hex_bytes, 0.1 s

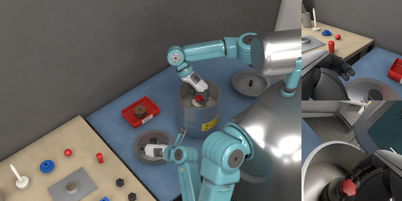R 131 1107 1000, 1 100 1, 76 0 -65, 23, tips 14 27 124, 22 66 126, 4 63 125. L -63 1190 829, -7 71 70, 100 0 10, 65, tips 15 -7 124, 21 -86 125, 4 -86 125. Base. Camera 1283, -5 74 67, 100 6 0

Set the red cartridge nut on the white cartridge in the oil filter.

8027F88017F8807AA0EA88008008007F77FF7F4800800800800800800800800800546800800800800800800800800800800800800
